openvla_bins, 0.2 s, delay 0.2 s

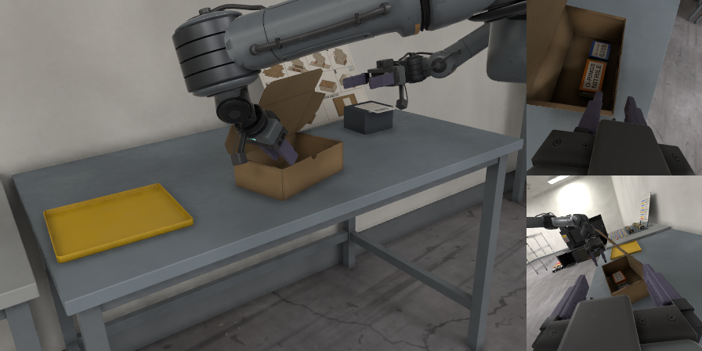R 261 -249 1318, -84 28 -47, -52 -15 84, 94. L 46 -47 1116, 51 48 71, 72 21 -66, 40. Base. Camera 1264, -6 -93 -37

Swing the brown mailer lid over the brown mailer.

128 128 128 128 128 128 254 128 128 128 128 128 128 107 128 128 128
